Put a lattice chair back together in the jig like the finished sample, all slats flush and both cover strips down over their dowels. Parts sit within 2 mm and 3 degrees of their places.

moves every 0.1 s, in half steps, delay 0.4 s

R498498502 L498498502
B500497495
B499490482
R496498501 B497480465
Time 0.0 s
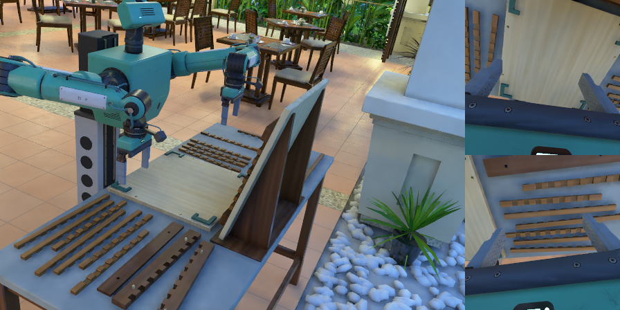C525 R443653523500600500464500407110e352594539 L512641627500600501465500406110e527596718

B496471449
B495464438
B494461432
B493461431
B494465436
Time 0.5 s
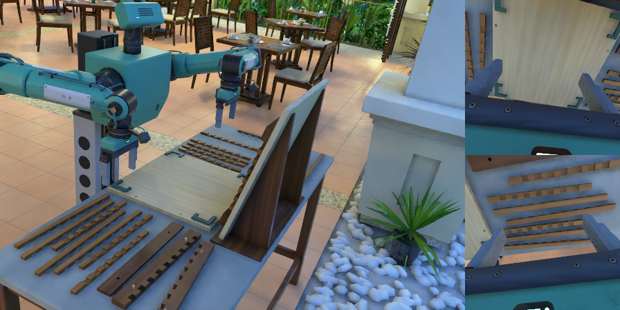C525 R425653514500600500455500411110e334594537 L503641610499600500456500410110e525596699

B495470446
B497478461
B499488478
hold
hold
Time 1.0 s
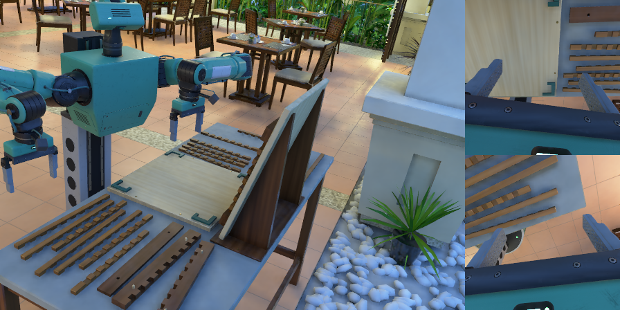C525 R373653495501600501436501423110e291594539 L470641571500600501437501422110e514596654

hold
hold
hold
hold
hold
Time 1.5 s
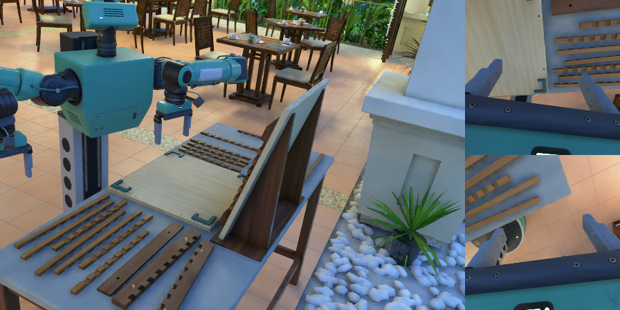C525 R365653494500600500433500426110e284594541 L466641567500600501434500425110e511597647

hold
hold
hold
R505508503500496500500 L503504514
R511518504500490500500 L508512529500498500500
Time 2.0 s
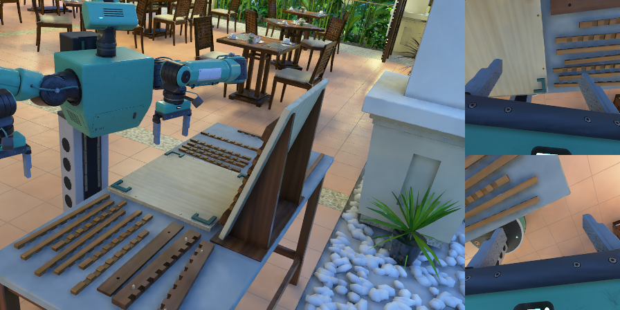C525 R364653494500600500433500426110e284594541 L465641566500600501434501425110e511596647

R521534504500482500500 L516524550
R527540503500478500500 L518530560500498500500
R519530502500484500500e509560472 L513520544500498500500
R507510503e496574480 L503506518
Re495576485
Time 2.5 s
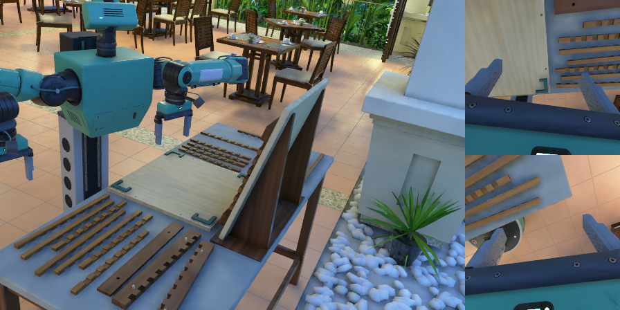C525 R367657494500600500439500421110e285598538 L467644571500600501435501424110e514598651

Re499570486
Re504562487
Re506550489
R499498504498500500500e504538491
Re501530494
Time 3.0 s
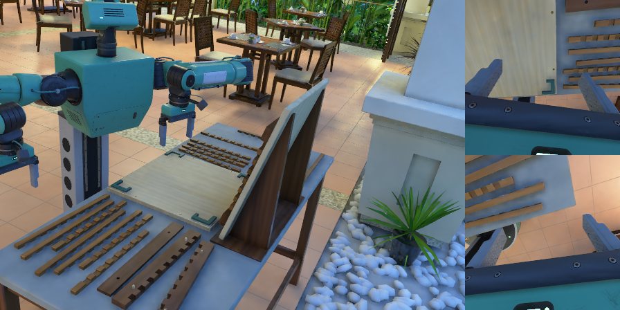C525 R369661494500600501444501417110e285613533 L468646576500600501435501424110e517599655

hold
hold
hold
Re507518493
R500496502
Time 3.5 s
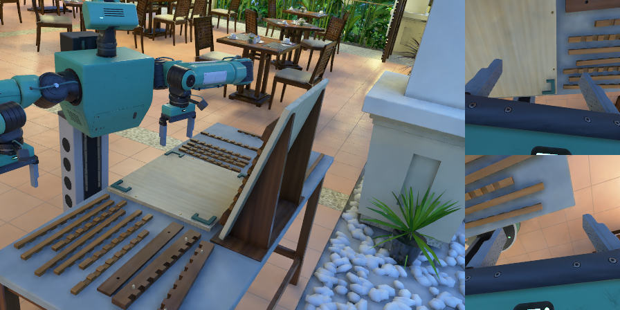C525 R369661494500600500444500417110e286620533 L468647576500600501435501424110e517599655

hold
hold
hold
hold
Re505508495
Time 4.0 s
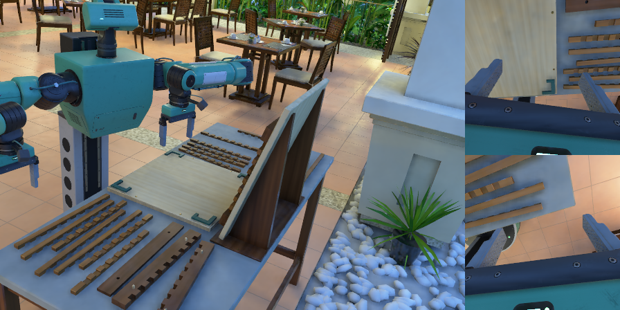C525 R369661494500600500444500417110e286622532 L468646576500600501435501424110e517600655

R505506503500496500460 L503506516500500500460
R525534503500482500460e517528484 L516524550500498500460
R544560504500468500460 L527542584500496500460
R556570503500462500472 L532552600498494500460
R558570503500462500500e545554469 L530556602500494500460
R558566503498462500500e543502471 L529552598500496500478e534530591
R563562500498460498500 L528550601500496500500e529526594
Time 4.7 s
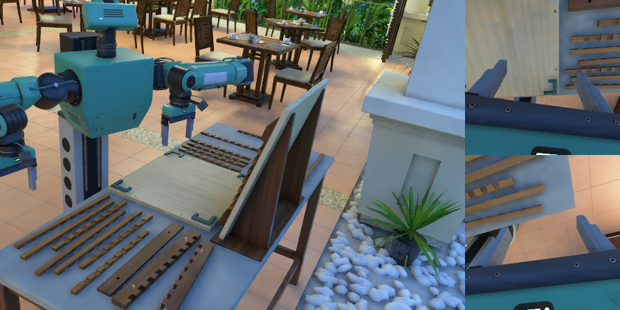C525 R373666494500600500452501413073e289627529 L470650583500600501436501423076e522602663

R576570501498454498500 L530550600500494500500
R578566503498458500500 L532556600
R574550502500462500500 L531554598502496502500
R578542503500462500500 L530550600500494500500
R584532502500462500500e580532472 L528550601500494500500
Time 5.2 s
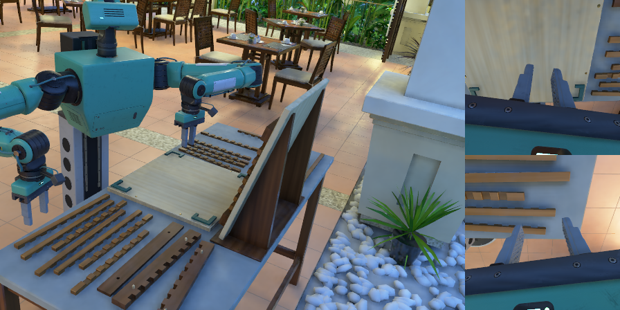C525 R388684493500600500484500401055e301635522 L478664608500600500440500420026e531610688

R588520501498462498500e584524473 L530552600500496500500e494530617
R590506501498462498500 L530554600502496500500e485528619
R590500503498462498500 L530552600502496500500e474528619
R590498501500462500500 L530552600500494500500e463530625
R590498501500464500500 L529552598500494500500e455524625
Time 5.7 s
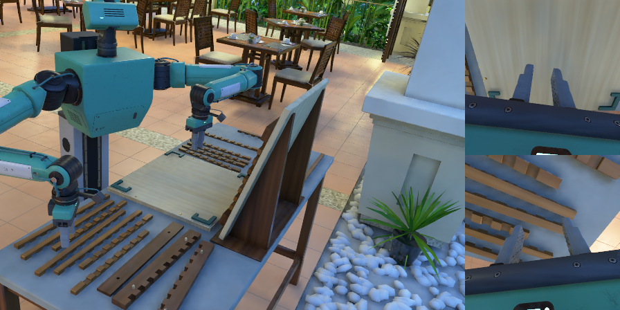C525 R409695493500600501519501402055e321644515 L486678634500600500443500418026e532619717

R590498501498464500500 L530552600
R590498501498462498500 L529550596502496500500
R589498499498462498500 L525542587500496500500
R589500499500462498500 L520536571500496500500
R589502499500462500500 L515528554
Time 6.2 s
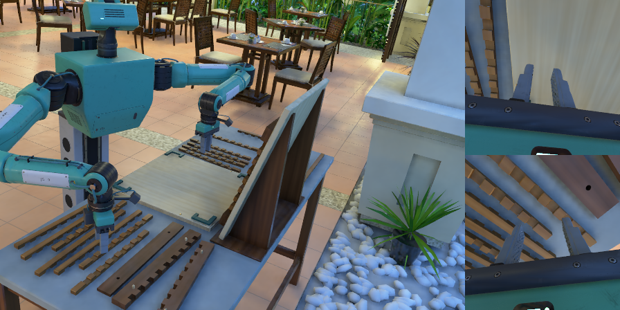C525 R433696493500600501551501414055e344649511 L493692659499600500447500415026e521626750

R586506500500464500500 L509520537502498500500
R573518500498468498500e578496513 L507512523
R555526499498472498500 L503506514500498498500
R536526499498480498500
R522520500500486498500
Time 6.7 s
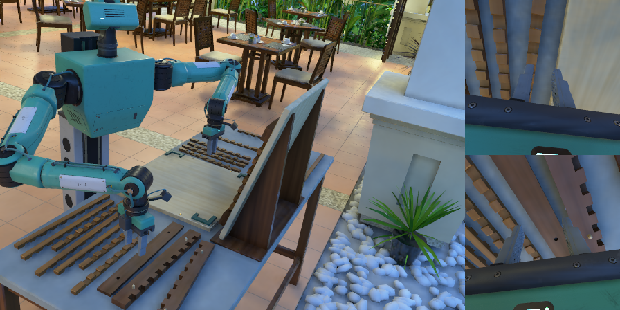C525 R456696493500600501577501436055e368649513 L499702678499600500449500414026e507628769

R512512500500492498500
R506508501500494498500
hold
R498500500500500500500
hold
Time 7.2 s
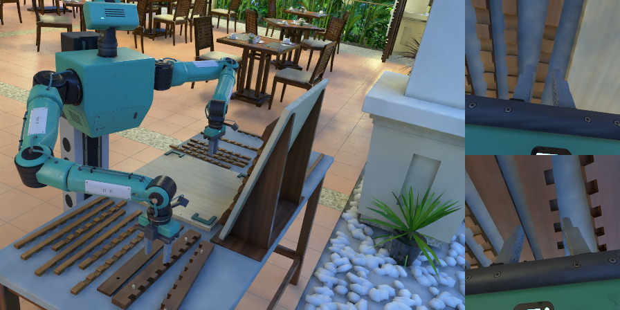C525 R468702492500600500588500453055e378650515 L500704681500600500450500413026e506628771

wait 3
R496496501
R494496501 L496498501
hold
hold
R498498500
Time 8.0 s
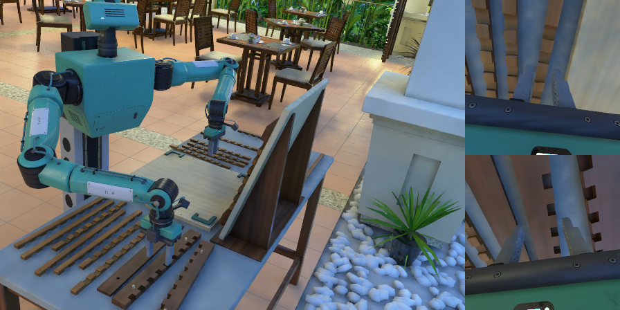C525 R469703493500600500589500454055e378650516 L500704680500600500450500413026e506628771

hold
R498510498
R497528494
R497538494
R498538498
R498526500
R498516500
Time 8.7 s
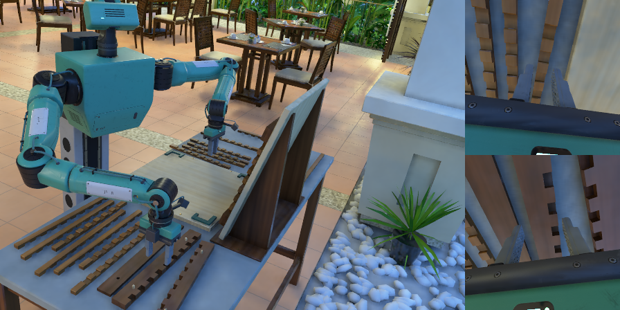C525 R469704492500600500589500454055e378651516 L500704681500600500450500413026e506628771

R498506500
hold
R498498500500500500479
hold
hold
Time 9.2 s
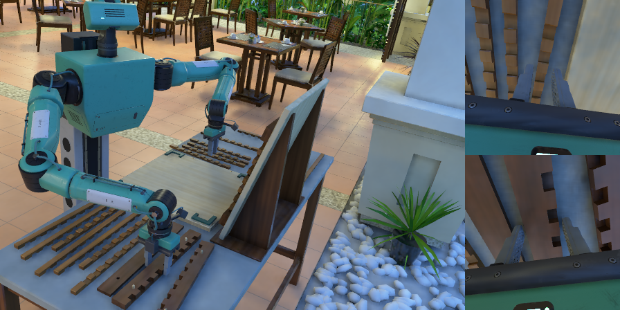C525 R469712492500600500589500454055e378654517 L500704681500600500450500413026e506628771

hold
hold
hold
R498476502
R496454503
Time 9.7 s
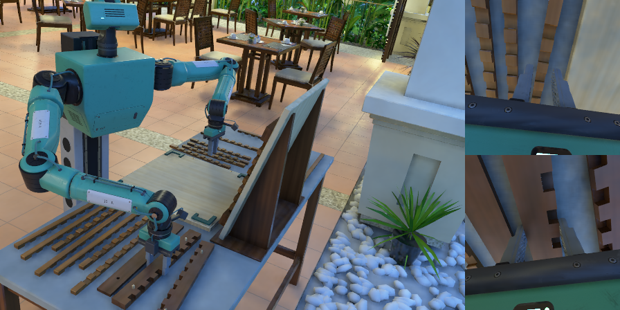C525 R469712492500600500589500454045e379654517 L500704681500600500450500413026e506628771

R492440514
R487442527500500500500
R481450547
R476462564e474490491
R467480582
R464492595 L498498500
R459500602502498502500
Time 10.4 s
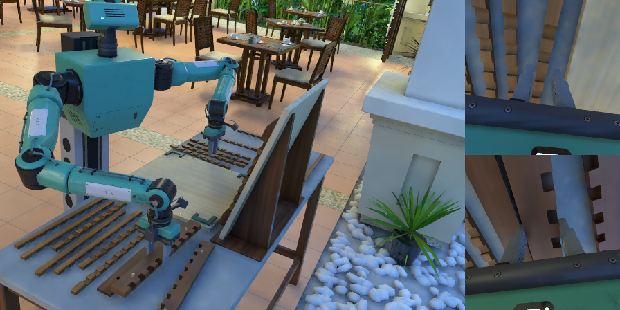C525 R467701495500600499589499454045e375650515 L500704681500600500450500413026e506628771

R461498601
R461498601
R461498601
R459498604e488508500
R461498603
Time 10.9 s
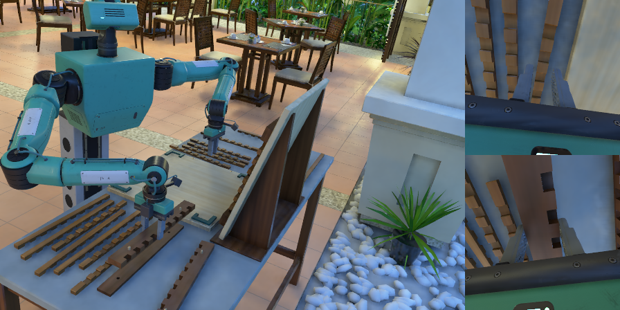C525 R459698518500600499589500455045e366652513 L500704681500600500450500413026e506628771

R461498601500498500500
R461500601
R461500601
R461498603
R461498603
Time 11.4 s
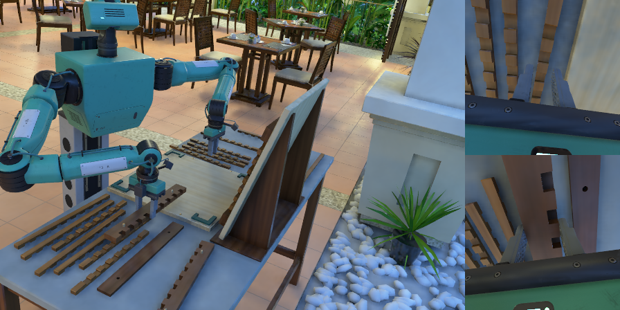C525 R449698544500600499589500455045e363655514 L500704681500600500450500413026e506628771

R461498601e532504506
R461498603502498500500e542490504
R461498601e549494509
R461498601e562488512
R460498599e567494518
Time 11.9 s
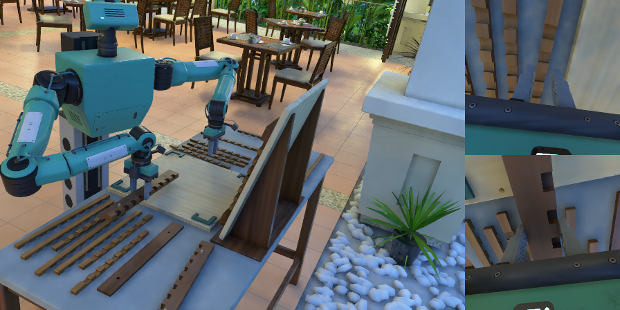C525 R439698570500600498589500455045e368659516 L500704681500600500450500413026e506628771

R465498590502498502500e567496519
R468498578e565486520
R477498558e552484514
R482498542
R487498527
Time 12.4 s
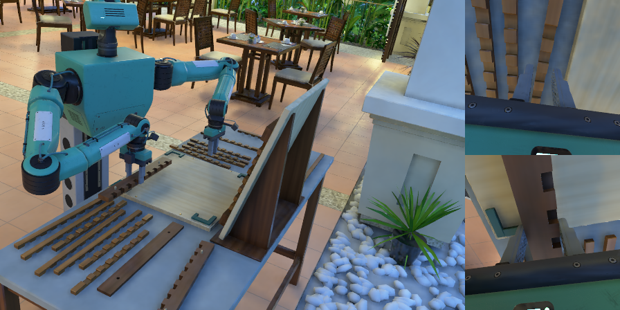C525 R430698596500600498590499456045e384657520 L500704681500600500450500413026e506628771

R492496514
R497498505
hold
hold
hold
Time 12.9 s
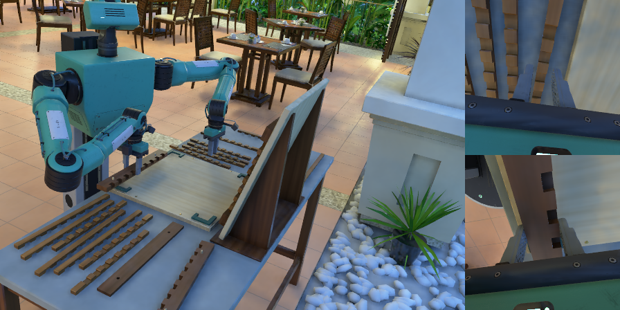C525 R425698608499600499590500456045e393656523 L500704681500600500450500413026e506628771

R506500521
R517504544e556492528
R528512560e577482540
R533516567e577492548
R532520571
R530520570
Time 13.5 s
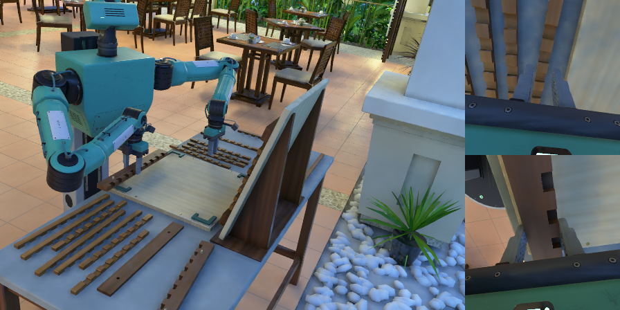C525 R426699611499600499590500456045e399656527 L500704680500600500450500413026e506628771

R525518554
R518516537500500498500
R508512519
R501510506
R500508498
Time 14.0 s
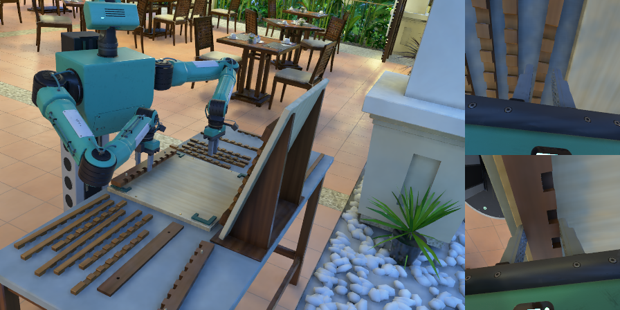C525 R435704628499600498590500456045e416658541 L500704681500600500450500413026e506628771

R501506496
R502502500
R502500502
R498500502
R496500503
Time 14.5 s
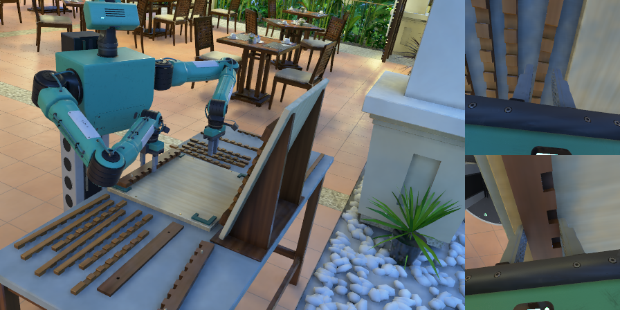C525 R437707632500600498590499456045e418660543 L500704681500600500450500413026e506628771

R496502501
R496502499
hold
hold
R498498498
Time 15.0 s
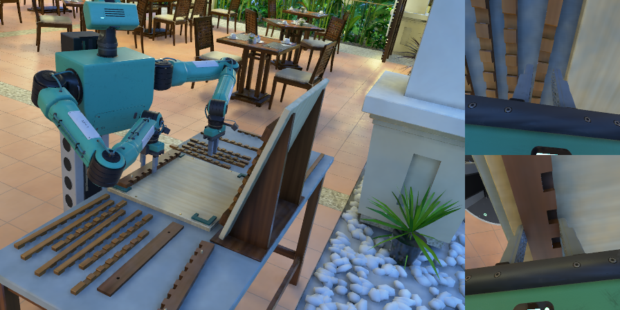C525 R438708632500600498590499456045e418661543 L500704680500600500450500413026e506628771

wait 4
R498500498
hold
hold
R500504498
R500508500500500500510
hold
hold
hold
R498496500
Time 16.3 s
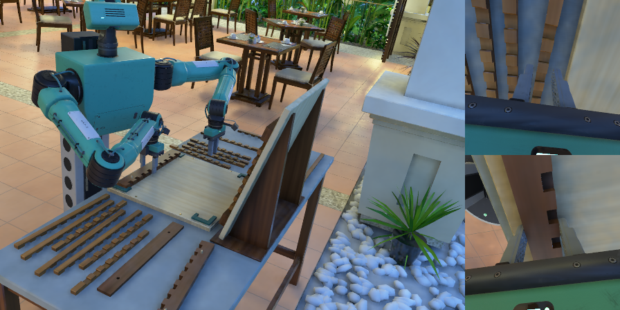C525 R437709632500600499590500456045e417661543 L500704681500600500450500413026e506628771

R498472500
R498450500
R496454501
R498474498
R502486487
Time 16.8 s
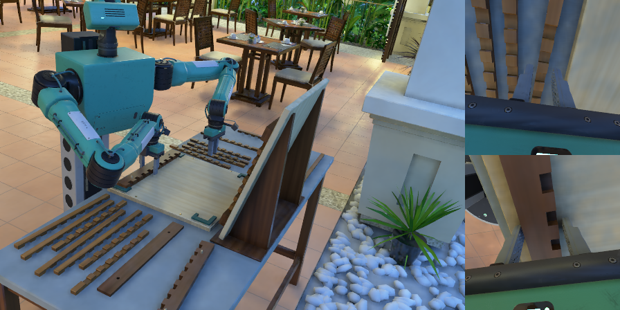C525 R438708632500600499590500456055e418660543 L500704681500600500450500413026e506628771

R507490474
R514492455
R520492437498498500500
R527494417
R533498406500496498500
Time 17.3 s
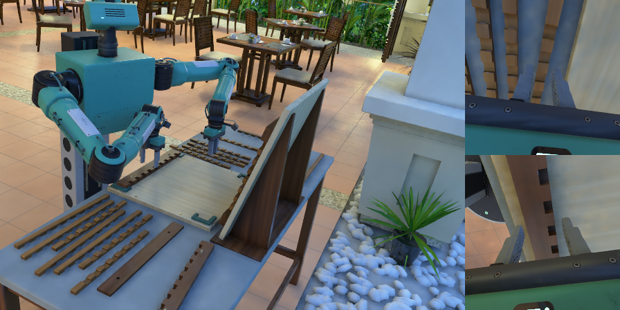C525 R439700630500600499590500456055e418656541 L500704681500600500450500413026e506628771

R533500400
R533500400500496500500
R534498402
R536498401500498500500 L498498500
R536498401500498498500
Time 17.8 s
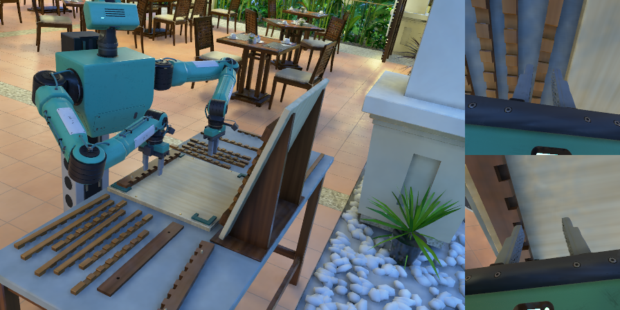C525 R446700608500600499591499458055e403651527 L500704681500600500450500413026e506628771

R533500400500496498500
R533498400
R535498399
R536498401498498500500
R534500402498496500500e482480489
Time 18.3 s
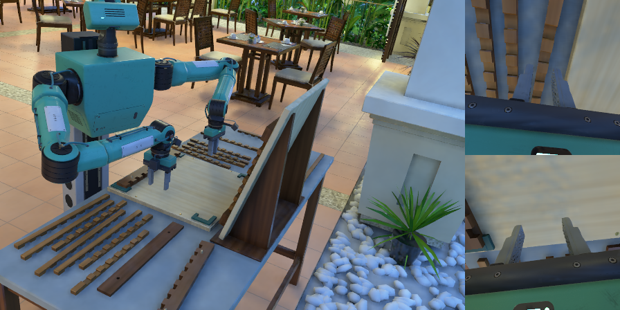C525 R456699583500600499592500461055e389647519 L500704681500600500450500413026e506628771

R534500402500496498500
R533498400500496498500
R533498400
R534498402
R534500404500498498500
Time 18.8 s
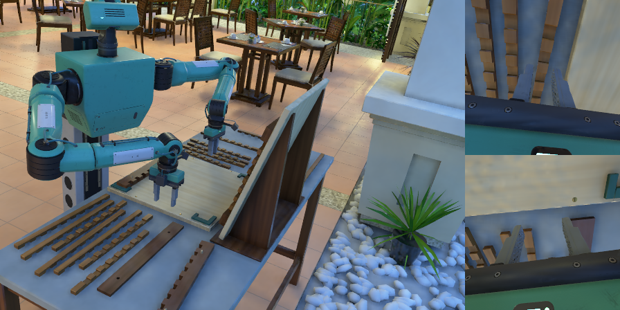C525 R465699557500600500593500463055e382642515 L500704681500600500450500413026e506628771

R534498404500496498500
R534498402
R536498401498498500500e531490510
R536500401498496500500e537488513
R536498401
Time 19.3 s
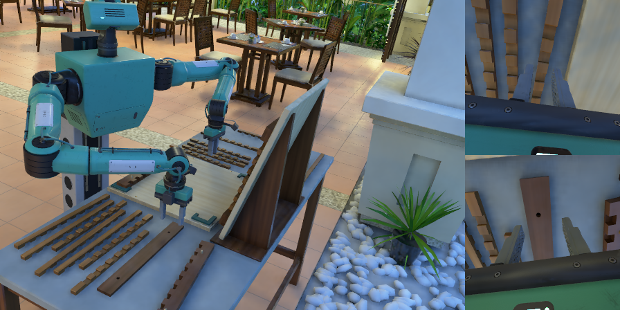C525 R475699531500600500594500466055e383641515 L500704680500600500450500413026e506628771

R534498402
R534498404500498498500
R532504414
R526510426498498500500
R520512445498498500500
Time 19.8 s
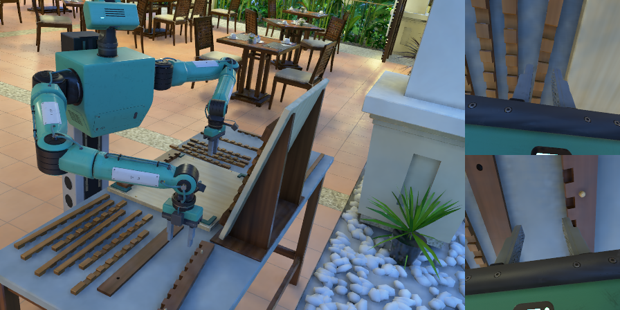C525 R484699504500600500595500468055e392639519 L500704680500600500450500413026e506628771

R515510460498498498500
R510508476
R504504487
hold
hold
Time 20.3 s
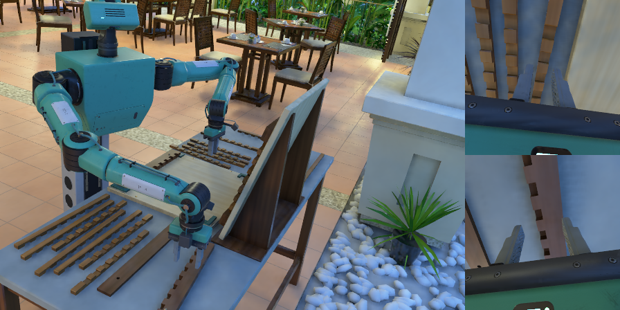C525 R491701487500600501595500470055e406639527 L500704680500600500450500413026e506628771

R496498501
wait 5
R496498503
hold
hold
hold
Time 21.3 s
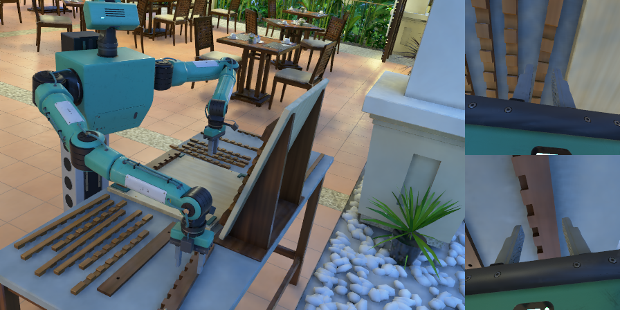C525 R491702485500600500595500470055e409639528 L500704681500600500450500413026e506628771

R496518499
R496536499
R496544501
R496536501
R496524503
R496512501
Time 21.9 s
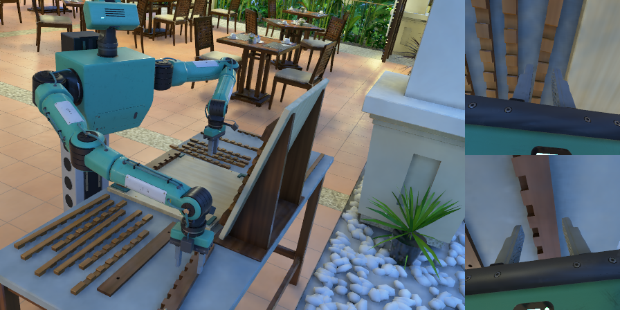C525 R491705485500600500595500470055e409641529 L500704681500600500450500413026e506628771

R496504501
hold
hold
R496496501500500500479
hold
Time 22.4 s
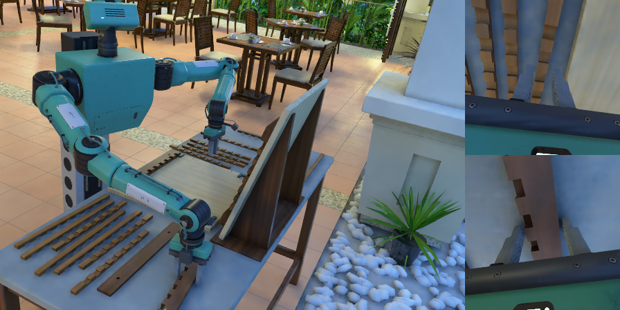C525 R491712485500600500595500470055e411644531 L500704681500600500450500413026e506628771

hold
hold
hold
hold
hold
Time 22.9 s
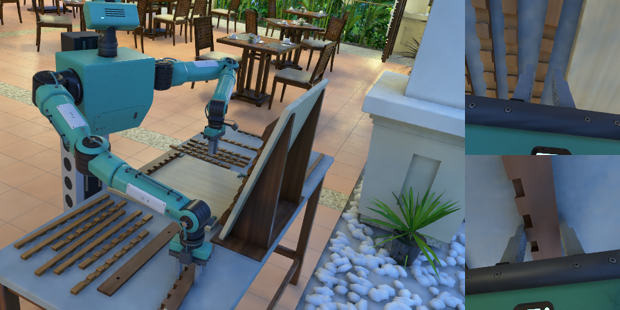C525 R491712485500600500595500470045e411644531 L500704681500600500450500413026e506628771

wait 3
R494476503
R494454503
R485442507e475468474
R473444520e456472464
R462452536500502500500e437482457
R458462555e433494460
R460480579502504500500e439502467
R471490600502506500500e449504477
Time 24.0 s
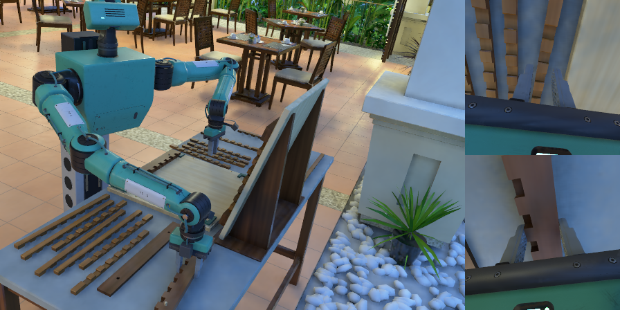C525 R490704486500600499595500470045e404639525 L500704681500600500450500413026e506628771

R485498611e473504489
R498498613500504502500
R508498613500506502500
R516496611502506500500
R522498610502504500500
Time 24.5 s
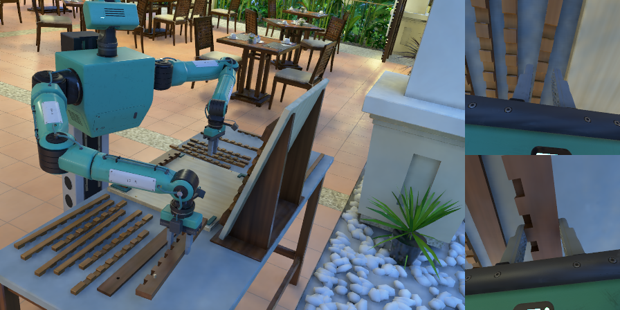C525 R482698504501600499594499466045e388639517 L500704680500600500450500413026e506628771

R525498607500504500500
R531498606500504500500e552500526
R535496605500504500500
R536496603500504500500
R536498601500506500500
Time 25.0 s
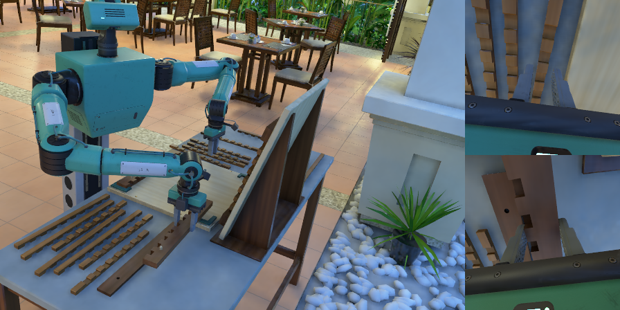C525 R485698533500600499593500462045e394641520 L500704680500600500450500413026e506628771

R534498589
R531496575
R523494557500502498500
R516492540
R509492525502502500500
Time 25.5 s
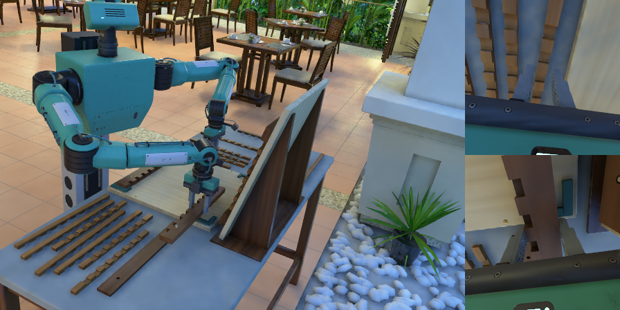C525 R495698559499600499591500458045e409642529 L500704681500600500450500413026e506628771

R505494513
R501496506
hold
hold
hold
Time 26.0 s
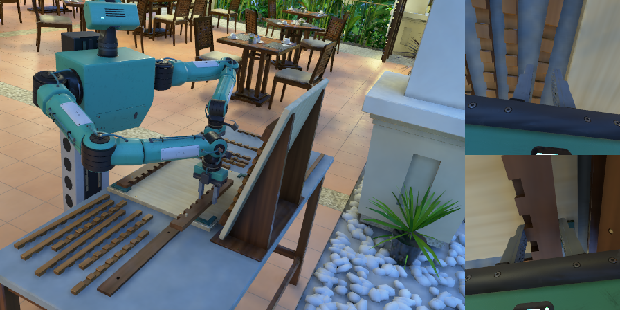C525 R501698571499600500590500456045e415643535 L500704681500600500450500413026e506628771

hold
hold
hold
R498498498
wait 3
R514500528e525496522
R531504555e545498542
R548508580498500500500e561502563
R555514591e566508577
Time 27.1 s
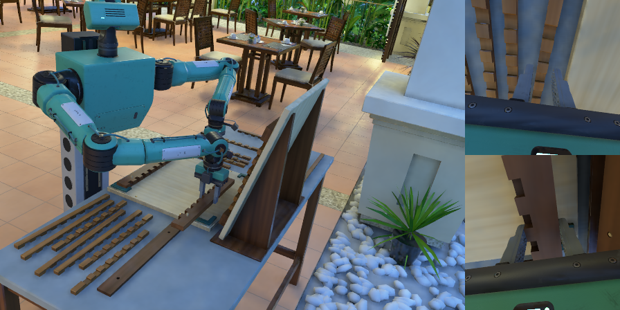C525 R501698571499600500590500456045e416643535 L500704681500600500450500413026e506628771

R558518597e566510587
R555520593e560510590
R541518573500502498500e547508574
R528516551
R513512524
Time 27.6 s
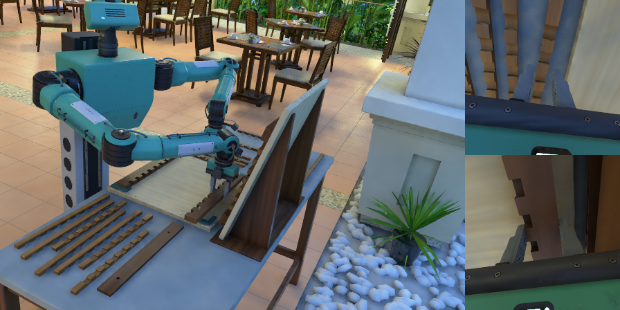C525 R514701591499600499590501456045e430643551 L500704681500600500450500413026e506628771

R502508508
R494504499
R492504502
R492502500
R493502497
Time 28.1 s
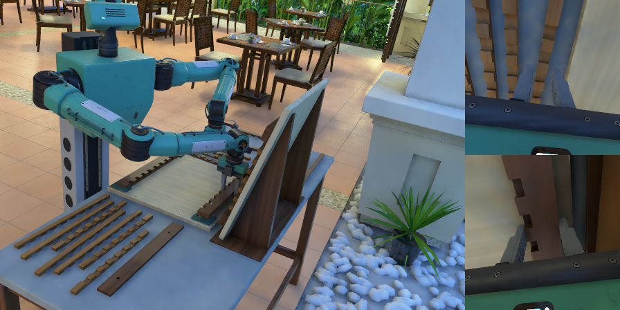C525 R521706603499600499590500455045e437645563 L500704681500600500450500413026e506628771

R495502497
R499502496
R500500500
R498502502
hold
